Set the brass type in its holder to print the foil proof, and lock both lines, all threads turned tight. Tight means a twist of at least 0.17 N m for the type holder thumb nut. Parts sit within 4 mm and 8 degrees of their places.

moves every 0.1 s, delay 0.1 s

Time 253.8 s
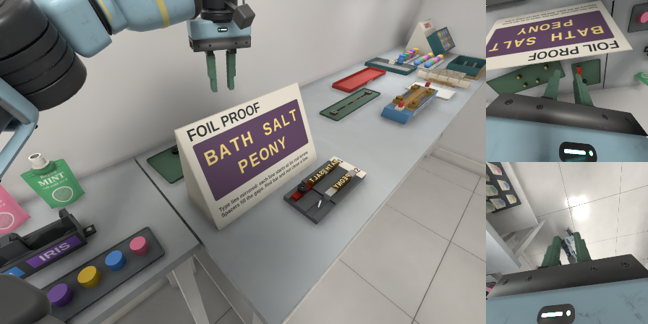C541 R609569247500600500564500423027e636543180 L488550371500600500407501464026e439519317 E521540

L462537520500488500500
L468543517500489500500
L474549513500489500500
L479552511500488500500e483521502
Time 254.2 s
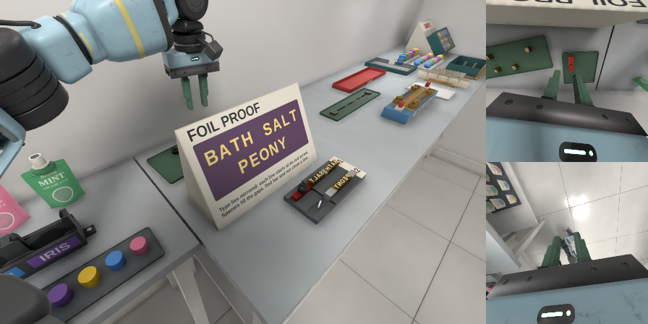C541 R609569246500600500564500423027e636543180 L472567379500600500414500448026e428527319 E521540

L484553508501488500500
L487553506501489501500
L490549505500491500500
L493541504500493500500
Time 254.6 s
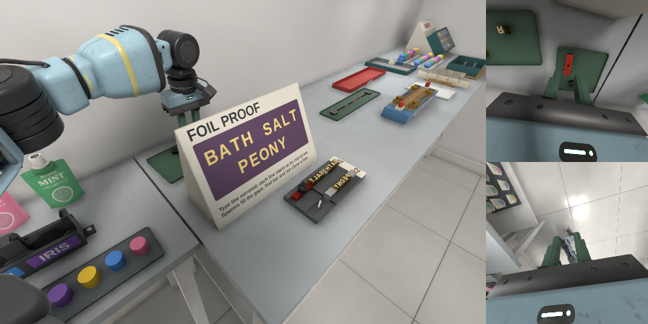C540 R609569246500600500564500423027e636543180 L465590383500600500425500434026e421537319 E521540

L496526502
L498513500500499500500
L500504500
hold
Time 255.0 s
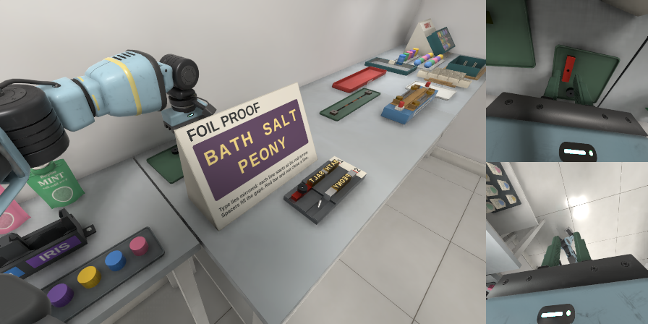C540 R609569246500600500564500423027e636543180 L463600383500600500428500431026e421544320 E521540

hold
hold
L499507499
L499514498
L499517499
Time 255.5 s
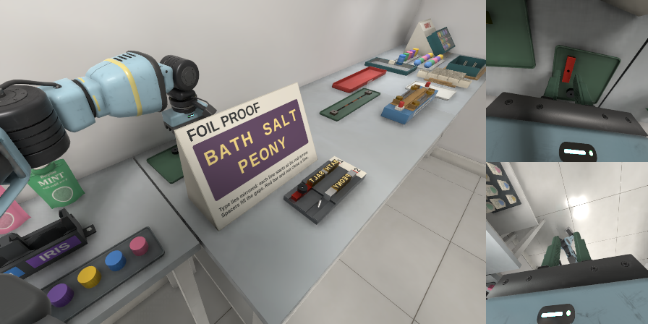C540 R609569246500600500564500423027e636543180 L463602383500600500428500431026e420545320 E521540

L500515500
L500511500
L500506500
Le500497500
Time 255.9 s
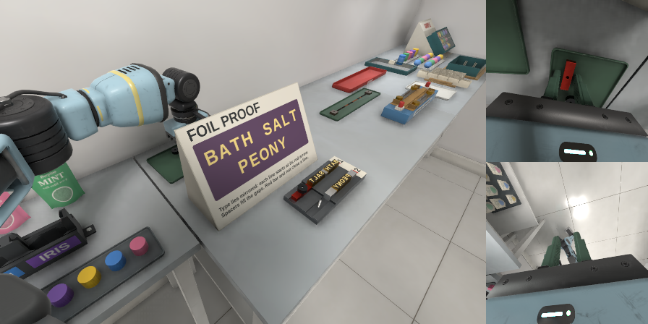C541 R609569246500600500564500423027e636543180 L463608383500600500428500431026e420547319 E521540

hold
hold
L500500500500499500474
hold
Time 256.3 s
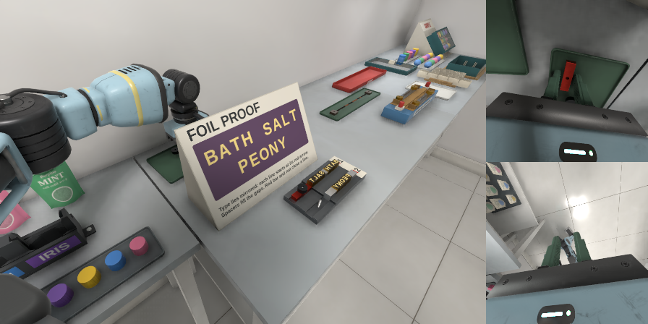C541 R609569246500600500564500423027e636543180 L463608383500600500428500431023e420546320 E521540

L500500500500500500500
hold
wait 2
L500496500
L500490500
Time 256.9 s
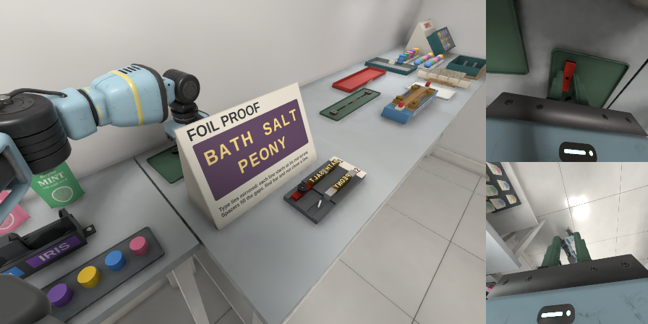C541 R609569246500600500564500423027e636543180 L463608383500600500428500430016e420546319 E521540

L501475500
L502461499500497500500
L504449498500488500500
L505443497500479500500e504471499
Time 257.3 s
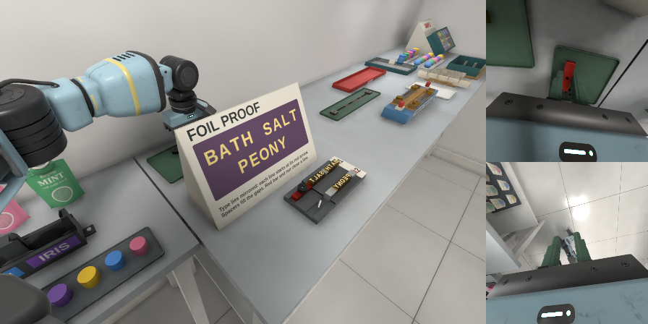C541 R609569246500600500564500423027e636543180 L464598383500600500430500429016e420542319 E521540

L508440496500474500500
L511440494500472501500
L515442492500472501500
L519445489500472500500
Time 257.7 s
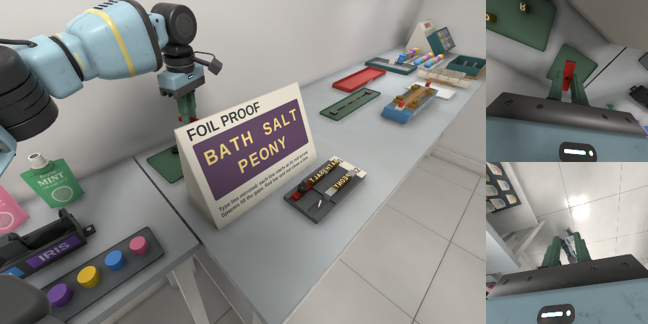C541 R609569246500600500564500423027e636543180 L467572381500600500459500409016e423530319 E521540

L526449485500472500500e522473495
L533455482500471500500e525472493
L540465478501471500500e526478495
L546477474500472500500
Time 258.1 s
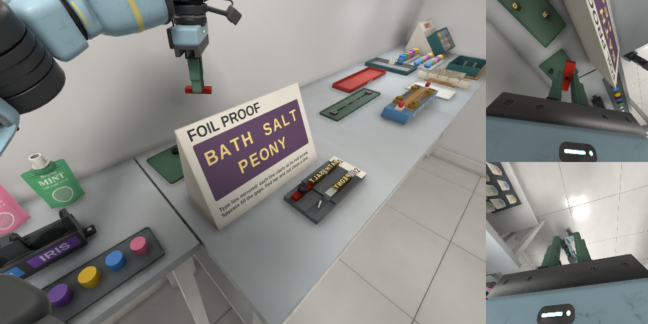C540 R610569247500600500564500423027e636543180 L480548373500600500507500400016e435516316 E521540

L550491471500472500500
L551503471500471500500
L549514471500471500500e521501499
L548522472500474500500e521503499
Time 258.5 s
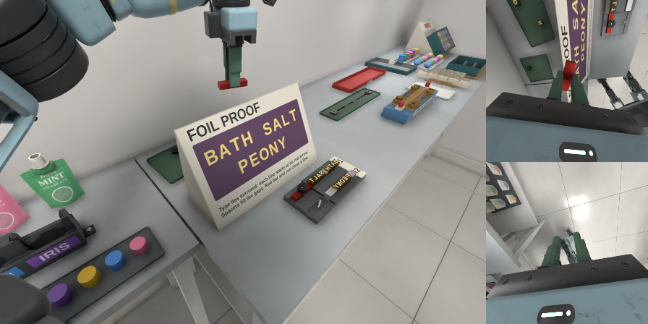C541 R609569246500600500564500423027e636543180 L502545361500600500548500412016e446515315 E521540

L546528474500483500500
L544533475500492500500
L541537476
L538540478
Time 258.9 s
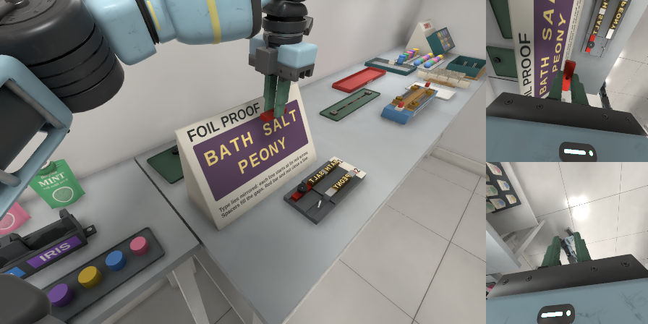C540 R610569247500600500564500423027e636543180 L519557351499600500565500424016e453519315 E521540

L536543479500500499500e522517499
L534545480e522519498
L531547481e521521497
L528549484
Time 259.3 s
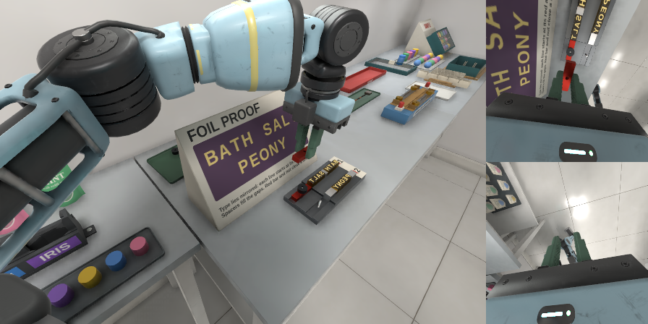C540 R609569246500600500564500423027e636543180 L535575341500600500566500424016e463527314 E521540

L523545487
L516539490
L509526494
L504513498
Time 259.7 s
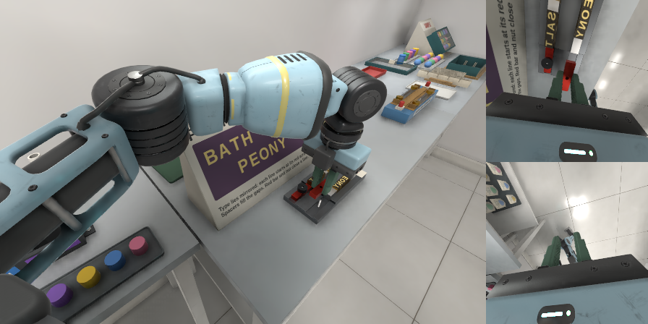C541 R609568246500600500564500423027e636543180 L545594335500600500566500425016e471537313 E521540

L501504500
hold
hold
hold
hold
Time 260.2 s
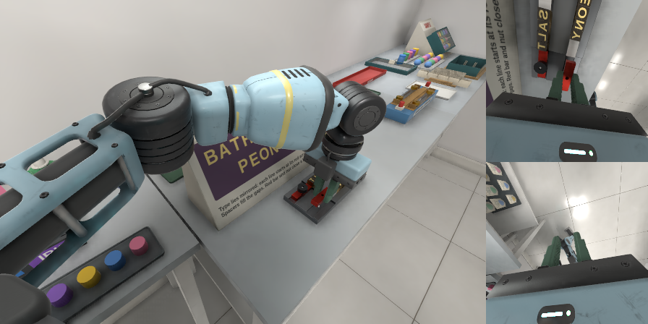C541 R609568246500600500564500423027e636543180 L546598334500600500566500424016e472539312 E521540

L500504500
L501508501
L501510501
L500510500
L500510499
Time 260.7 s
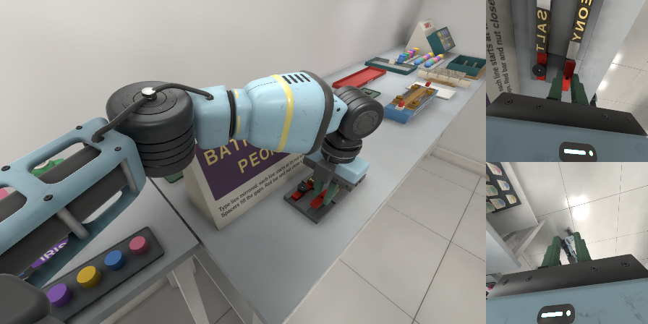C541 R609568246500600500564500423027e636543180 L547601335500600500566500425016e473541312 E521540

L500509500
L500508500e500499499
L500507500e501499499
Le502502500
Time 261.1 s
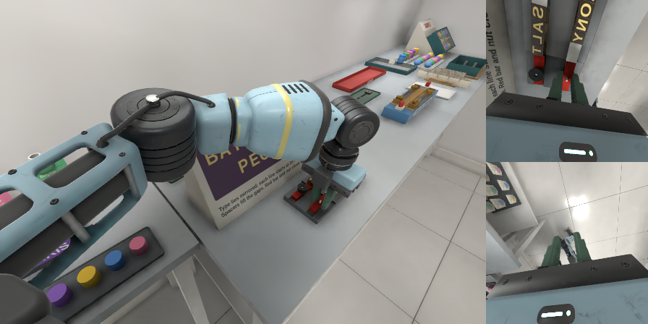C541 R609569246500600500564500423027e636543180 L546605335500600500566500425016e473542312 E521540

L500502500
hold
hold
L500501500500500500510
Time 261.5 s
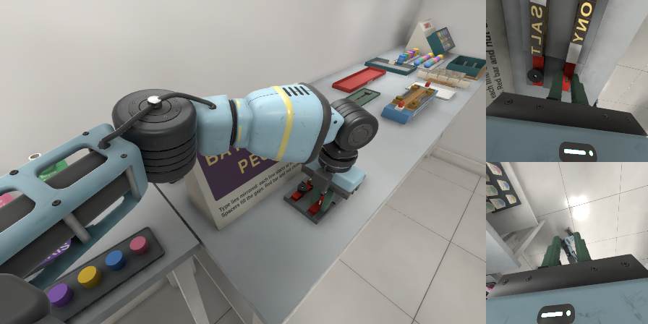C540 R609569246500600500564500423027e636543180 L547606335500600500566500424016e473543312 E521540

hold
L500501500
hold
hold
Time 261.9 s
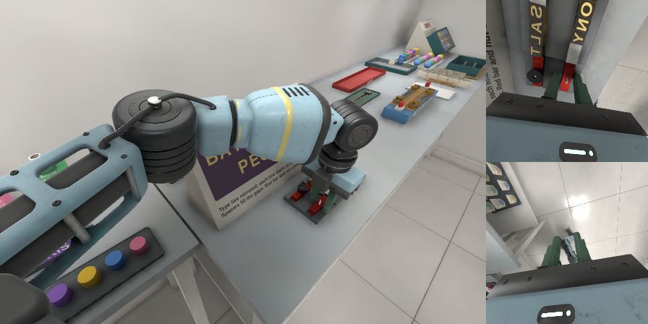C541 R609569246500600500564500423027e636543180 L547606335500600500566500424026e473543312 E521540

hold
L499496501500500500508
L498490501
L495476503500499500500
L491462506500497500500
Re500500501 L485452509500490500500e486472503
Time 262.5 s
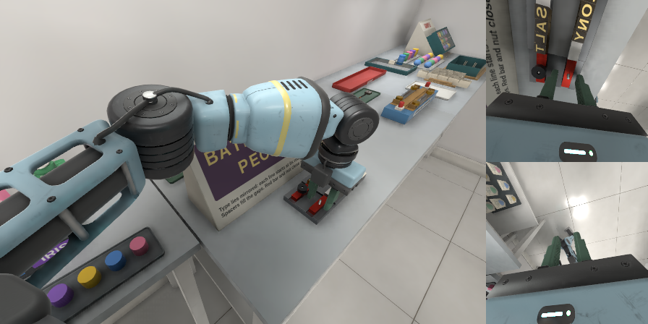C541 R609569246500600500564500423027e636543180 L545599336500600500566500425034e470538313 E521540

L480448511500482500500e483470503
L476448514500477500500e481470502
L472450516500475500500
L467454519500475501500
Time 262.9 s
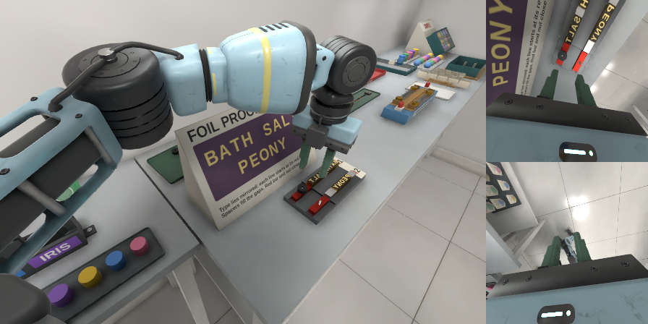C540 R610569247500600500564500423027e636543180 L537579340501600500582500442034e465528314 E521540

L464457521500476501500
L460463523500476500500
L457468524500475500500
L453474526500475500500e473486501
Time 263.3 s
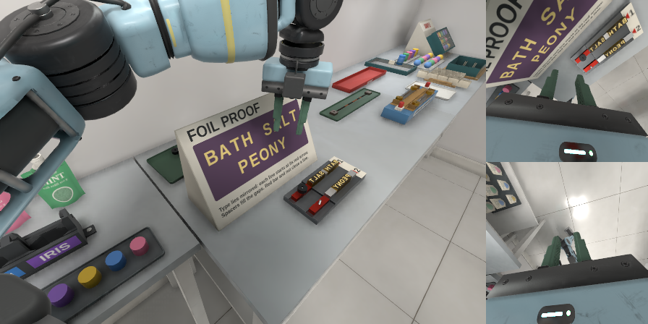C540 R609569247500600500564500423027e636543180 L519559350500600500598500481034e451518315 E521540

L452479527500476501500e474488499
L450486529500476501500e473494499
L449494529500476500500
L448501529500475500500
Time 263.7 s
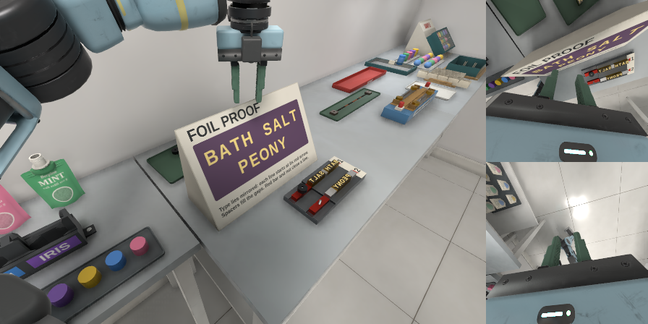C540 R609569246500600500564500423027e636543180 L501551361500600500599500513034e442515315 E521540

L449509529500475501500
L451517529500476501500
L453523527501476500500e477510502
L456530525501476500500e479512502
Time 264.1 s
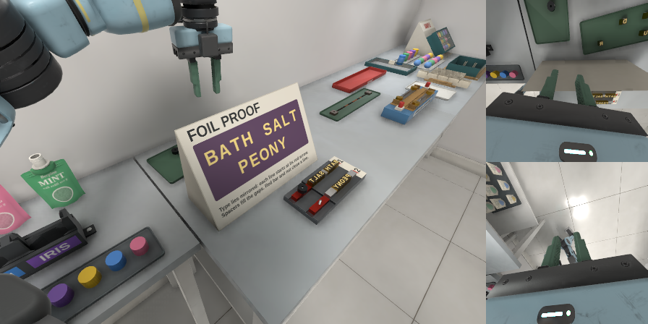C540 R609569246500600500564500423027e636543180 L476556375500600499585500553034e428519317 E521540

L459536522500476500500e483516503
L464543520500476501500
L468546518501475501500
L473550515501475500500
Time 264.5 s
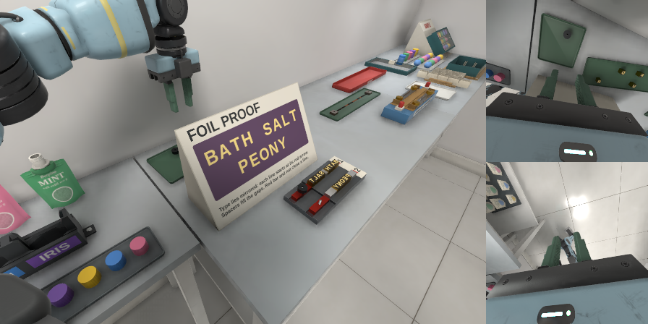C541 R609569246500600500564500423027e636543180 L459572385500600500560500580034e422528318 E521540

L477552512501477500500
L484549509500481500500
L489541507500486500500
L494527504500493500500
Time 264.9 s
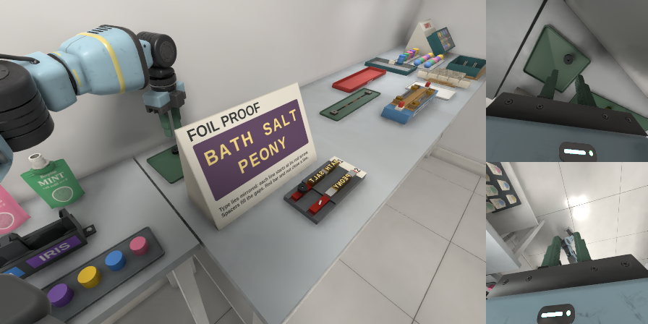C541 R609569246500600500564500423027e637543180 L451592389500600500533500594034e420536319 E521540

L497514501e500504500
L500505500501500500500
hold
hold
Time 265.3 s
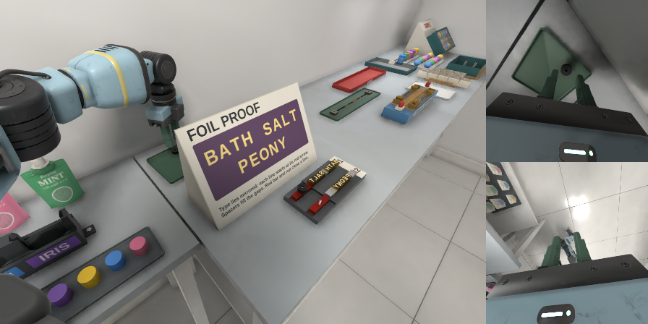C540 R609569246500600500564500423027e636543180 L449600391500600500527500596034e420540319 E521540

hold
L499507500
L499514499
L499517499
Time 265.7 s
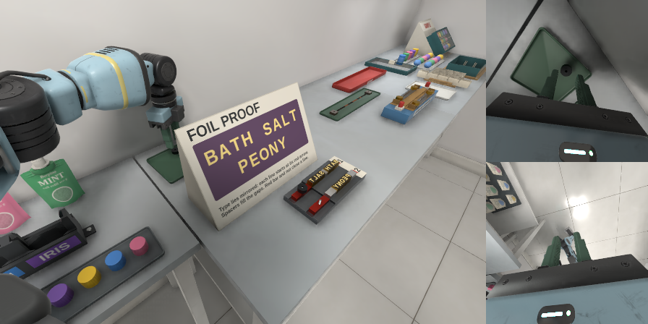C540 R609569246500600500564500423027e636543180 L449603390500600500527500596034e419541319 E521540

L500515499
L500511500
L500507500
hold
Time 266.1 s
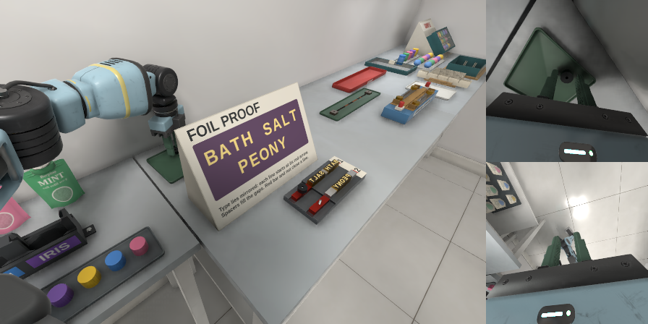C541 R609569246500600500564500423027e636543180 L449608390500600500527500596034e419544319 E521540

hold
L500500500500500500466
hold
hold
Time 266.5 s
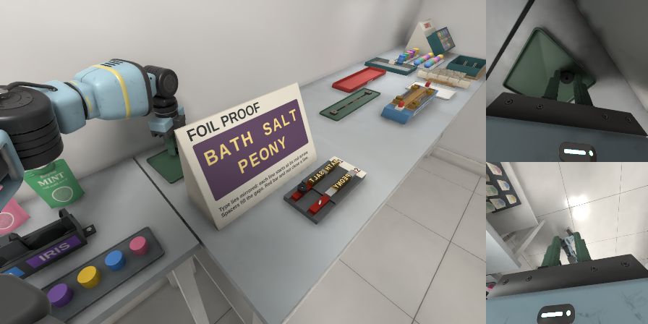C541 R609569246500600500564500423027e636543180 L449608390500600500527500596022e419544319 E521540

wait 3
L501496500
L502490499
L504476498
L506462497
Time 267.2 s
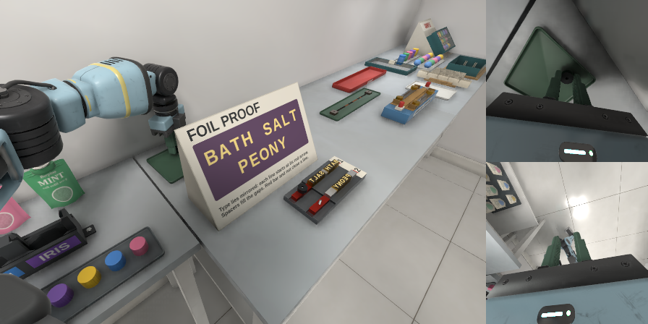C541 R609569246500600500564500423027e636543180 L449606390500600500527500596022e419543319 E521540

Re501500500 L509451495500499500500e502474498
L512446493499498500500e504471496
L516445491500498500500e506471497
L519446489500498500500
